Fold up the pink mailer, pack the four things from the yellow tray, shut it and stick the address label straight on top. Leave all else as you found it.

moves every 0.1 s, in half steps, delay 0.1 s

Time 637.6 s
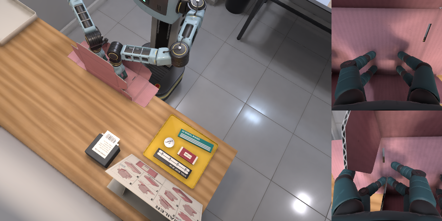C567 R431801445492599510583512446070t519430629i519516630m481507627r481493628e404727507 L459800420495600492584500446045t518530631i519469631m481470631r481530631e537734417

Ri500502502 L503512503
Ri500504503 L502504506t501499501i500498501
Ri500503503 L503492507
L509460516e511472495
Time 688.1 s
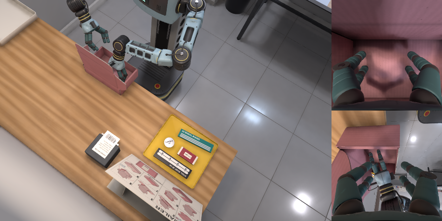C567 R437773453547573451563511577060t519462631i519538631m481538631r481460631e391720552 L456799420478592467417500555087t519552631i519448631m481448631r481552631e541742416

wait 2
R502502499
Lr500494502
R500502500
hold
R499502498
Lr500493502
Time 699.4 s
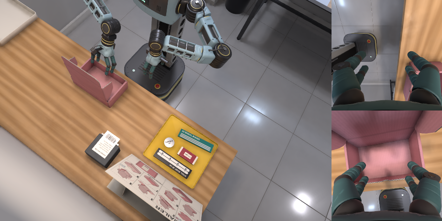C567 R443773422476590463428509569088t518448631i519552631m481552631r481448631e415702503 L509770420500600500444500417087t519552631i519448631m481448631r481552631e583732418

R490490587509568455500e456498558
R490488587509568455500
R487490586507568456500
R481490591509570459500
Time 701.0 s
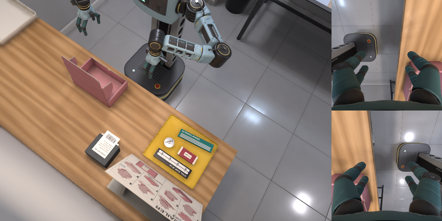C567 R420770480500600499556501583088t518448631i519552631m481552631r481448631e394707552 L509770420500600500444500417087t519552631i519448631m481448631r481552631e583732418

hold
hold
hold
R500498504 L504500505
hold
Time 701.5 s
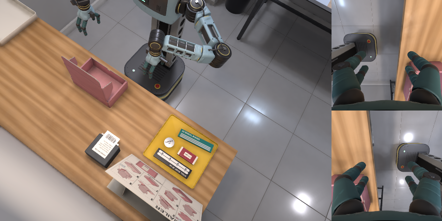C567 R420770480500600500556500583088t518448631i519552631m481552631r481448631e394707551 L509770420500600500444500417087t519552631i519448631m481448631r481552631e583732418

hold
hold
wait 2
B501503500
B502508500
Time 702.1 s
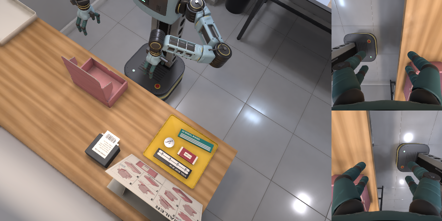C567 R420770480500600500556500583088t518448631i519552631m481552631r481448631e394707552 L509770420500600500444500417087t519552631i519448631m481448631r481552631e584732419

B503516500
L506500498 B504523500
R506498499 B506529500
B507535500
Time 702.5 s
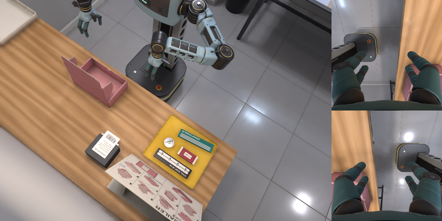C567 R424770476500600500556500583088t518448631i519552631m481552631r481448631e398707548 L513770416500600499444500417087t519552631i519448631m481448631r481552631e588732415

B508542499
B510548499
B511553499
B512557500
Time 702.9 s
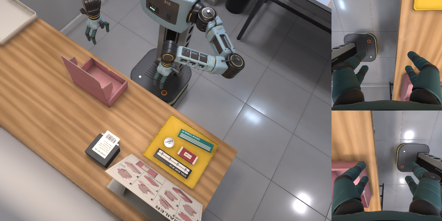C567 R436770465500600500556500583088t518448631i519552631m481552631r481448631e410707536 L525770405500600499444500417087t519552631i519448631m481448631r481552631e599732402

B512562500
B513566500
B514569499
B515571499
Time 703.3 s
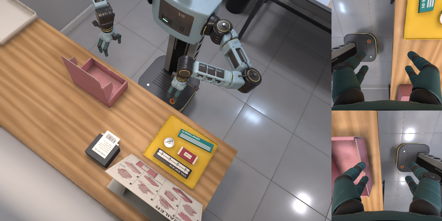C567 R453770446500600500556500583088t518448631i519552631m481552631r481448631e428707518 L543770386500600500444500417087t519552631i519448631m481448631r481552631e617732384

B515573499
B515575499
B515576499
B515576500
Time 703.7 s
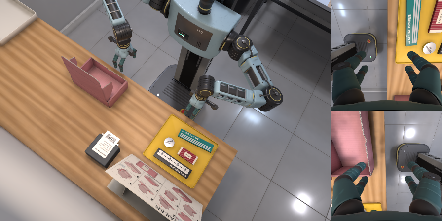C567 R475770425500600500556500583088t518448631i519552631m481552631r481448631e449707497 L564770364500600500444500417087t519552631i519448631m481448631r481552631e638732362

B515575500
B515574500
B515572499
B514569499
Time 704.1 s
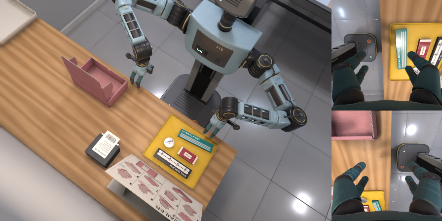C567 R497770402500600500556500583088t518448631i519552631m481552631r481448631e471707474 L586770341500600500444500417087t519552631i519448631m481448631r481552631e660732340

B513566499
B513563500
B512559500
B511553499
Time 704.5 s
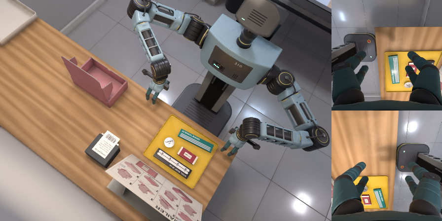C567 R516770382500600500556500583088t518448631i519552631m481552631r481448631e491707454 L605770321500600500443500418087t519552631i519448631m481448631r481552631e679732319

B509548499
B509542500
B507537500
B506530500
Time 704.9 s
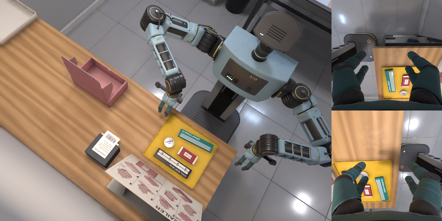C567 R531770367500600500556500583088t518448631i519552631m481552631r481448631e505707439 L620770306500600500443500418087t519552631i519448631m481448631r481552631e694732304

B505524499
B504517500
B502510500
hold
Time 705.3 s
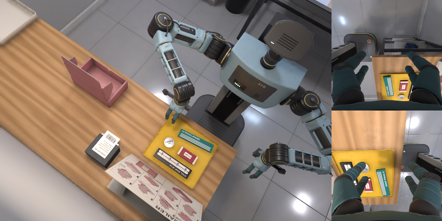C567 R538770360500600500557500582088t518448631i519552631m481552631r481448631e513707432 L627770299500600500443500418087t519552631i519448631m481448631r481552631e701732296

hold
hold
hold
hold
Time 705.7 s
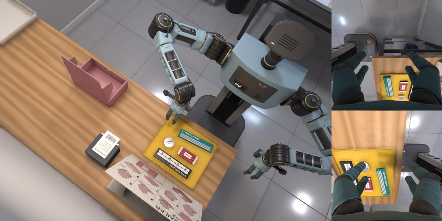C567 R538770359500600500557500582088t518448631i519552631m481552631r481448631e513707431 L627770298500600500443500418087t519552631i519448631m481448631r481552631e702732296

hold
hold
hold
R500512459t500510500i500491500m500491500r500510500
R498526416t500512500i500488500m500488500r500512500
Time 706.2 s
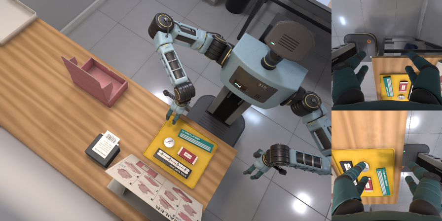C567 R539770359500600500556500583088t518448631i519552631m481552631r481448631e513707431 L627770298500600500443500418087t519552631i519448631m481448631r481552631e702732296

R499538381t500512500i500488500r500512500
R499544367t500505500i500490500m500490500r500505500
R499544367t500505500i500495500m500495500r500505500
R500542369t500501500i500499500m500499500r500502500
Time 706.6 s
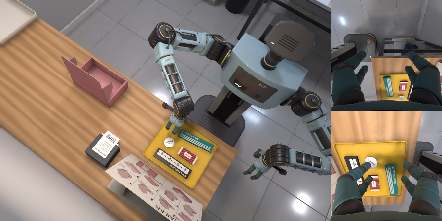C567 R538775343500600501557499582064t518460631i519540631m481541631r481459631e515705414 L627770298500600500443500418087t519552631i519448631m481448631r481552631e701732296

R498542370t500510499i500487498m500487498r500516498
R499542367t500501500i500499500m500498500r500502500e552532377
R499544366t500510499i500485498m500485498r500514498
R499540372t500497500i500504500m500504500r500495500
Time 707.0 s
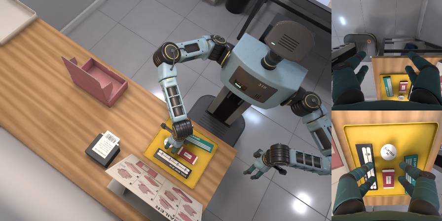C567 R538782322501600502557498582050t518466631i519532631m481533631r481468630e521709394 L627770298500600499443500418087t519552631i519448631m481448631r481552631e702732296

R500528409i500504500
Rr500493501
hold
R500500500
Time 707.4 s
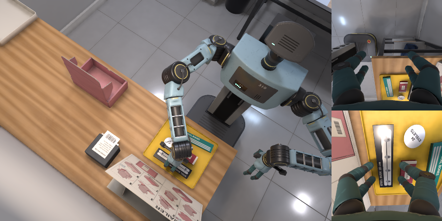C567 R538787305501600502557498582054t518464631i519535631m481535631r481465631e530716379 L627770298500600500443500418087t519552631i519448631m481448631r481552631e702731296

hold
hold
hold
R498534505500498500500
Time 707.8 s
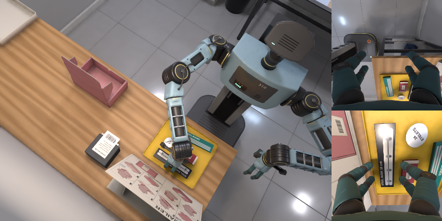C567 R538788304500600500557500582056t518464631i519536631m481536631r481463631e530716379 L627770298500600500443500418087t519552631i519448631m481448631r481552631e702731296

R494564507500496500500
R494568507
R495548504
R500526504
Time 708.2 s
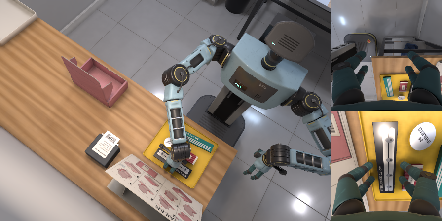C567 R537795305500600501555499583057t518464631i519536631m481536631r481463631e530720378 L627770298500600500443500418087t519552631i519448631m481448631r481552631e702731296

R500516504498500501500
R502514504
R499514503
hold
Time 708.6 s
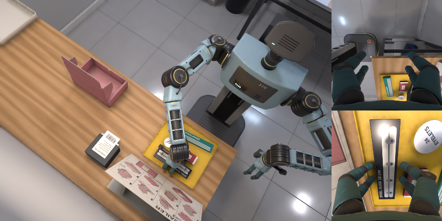C567 R537799305500600500555500584057t518464631i519536631m481536631r481463631e530721378 L627770298500600500443500418087t519552631i519448631m481448631r481552631e702731296

hold
hold
hold
Rt500512500i500488500m500488500r500512500 Lt500488500i500513500m500511500r500489500
hold
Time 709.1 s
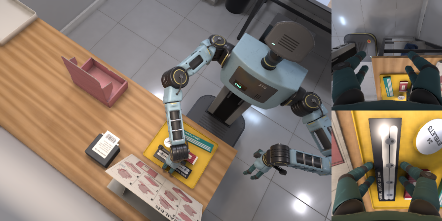C567 R537800305500600500555500584056t518464631i519536631m481536631r481463631e530722378 L627770298500600500443500418087t519552631i519448631m481448631r481552631e702731296

Rt500502500i500497500m500497500r500503500 Lt500489500i500512500m500511500r500489500
Rt500502499i500494499m500494499r500505499 Li500505500m500509500r500490500
Rt500506498i500487497m500487497r500511497 Lt500496500i500505500m500504500r500495500
Rt500510498i500484496m500484496r500515496 Lt500497500i500503500m500504500r500495500
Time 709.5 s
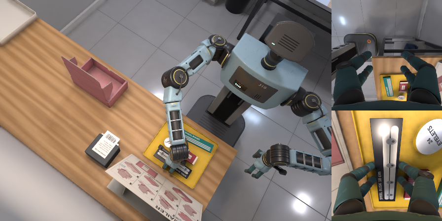C567 R537800305500600500555500584047t518468631i519531631m481531631r481468631e530722378 L627770298500600500443500418062t519539631i519461631m481460631r481540631e702731296

Rm500485497 Lt500496500i500506500m500504500r500496500
Lt500499500i500501500m500502500r500498500
Ri500486497 Lt500495499i500507499m500506499r500494499
Lt500501500i500499500m500500499r500500499
R501492502 Lt500501500r500501500
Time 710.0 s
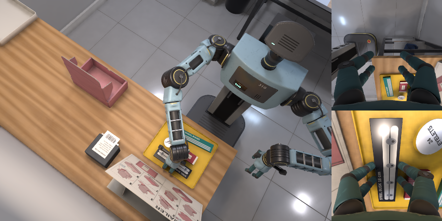C567 R537800305500600500555500584045t518469630i519530631m481530631r481469631e530722378 L627770298500600500443500418052t519535631i519466631m481465631r481534631e702731296

R501480502 Lm500498500
R501460502
R501440502
R502426504
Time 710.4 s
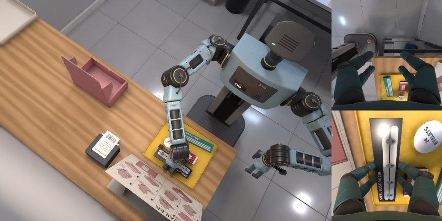C567 R537797305500600500555500583045t518469630i519530631m481530631r481469631e530721378 L627770298500600500443500418056t519536631i519464631m481464631r481536631e702731296

R502420504
R500426526 L480504515500498500500
R502440565 L442516538500496500500
R501454602e450450587 L408526559500494500500
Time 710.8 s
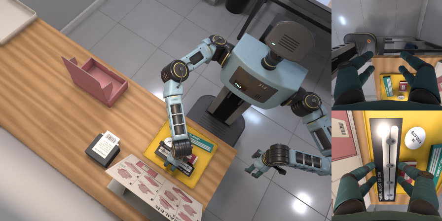C567 R537785307500600500555500583045t518469630i519530631m481530631r481469631e529715381 L626770299500600500444500417056t519536631i519464631m481464631r481536631e701732296

R502462626 L386532573500492500500
R501468624 L379534578498492501500
R504472605 L379534578498492501500
R503478584 L380534576499492503500
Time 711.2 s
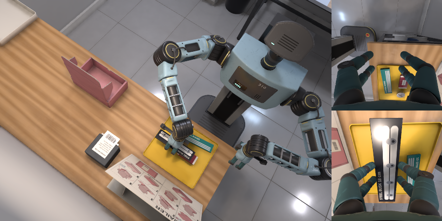C567 R537778325500600499555501583045t518469630i519530631m481530631r481469631e520707396 L608775310501600500447500415056t519536631i519464631m481464631r481536631e683735291

R505482572 L380536576501492502500
R504480579 L380536576499490503500
R503474599502502499500 L380536576499490503500
R505468618 L381534578499492503500
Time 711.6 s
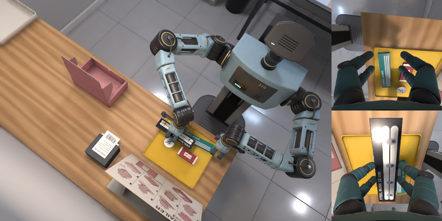C567 R537775337500600499555501583045t518469630i519530631m481530631r481469631e516705408 L588782321502600500451501413056t519536631i519464631m481464631r481536631e660738293

R506466630 L381534578500492504500
R506472611 L401528564500494504500
R504484570 L439518540
hold
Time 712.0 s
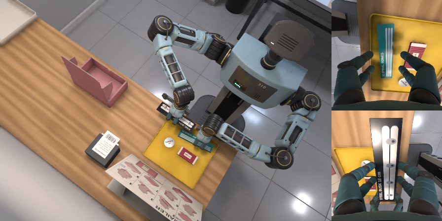C567 R537770357500600498556502583045t518469630i519530631m481530631r481469631e513707428 L570787333502600500455501411056t519536631i519464631m481464631r481536631e640740302

R505498507 L494502502
hold
hold
hold
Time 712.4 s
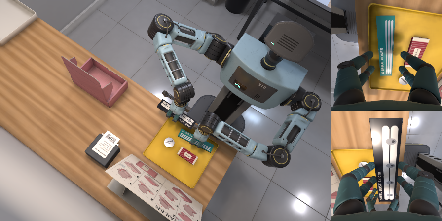C567 R538770358500600500556500583045t518469630i519530631m481530631r481469631e513708431 L568788334500600500455500410056t519536631i519464631m481464631r481536631e637740304

hold
L503534501500498500500
L504564500
L505568502
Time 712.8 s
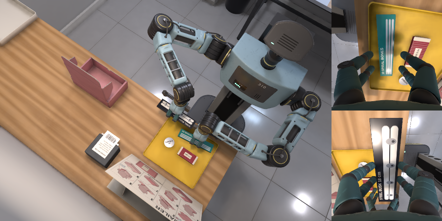C567 R538770359500600500556500583045t518469630i519530631m481530631r481469631e513708431 L567790334500600500456500410056t519536631i519464631m481464631r481536631e637740304

L504546500
L503526501
L502516499
L503514501
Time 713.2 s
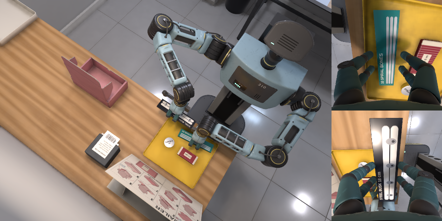C567 R538770359500600500556500583045t518469630i519530631m481530631r481469631e513708431 L568798334500600500456500410056t519536631i519464631m481464631r481536631e638744304

L503514501
hold
hold
hold
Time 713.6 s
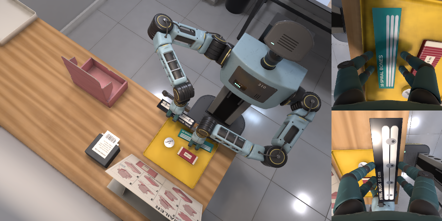C567 R538770359500600500556500583045t518469630i519530631m481530631r481469631e513708431 L568800334500600500456500410056t519536631i519464631m481464631r481536631e638745304

hold
hold
hold
L504498498
hold
hold
L504500498
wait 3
Lt500488500i500512500m500512500r500488500
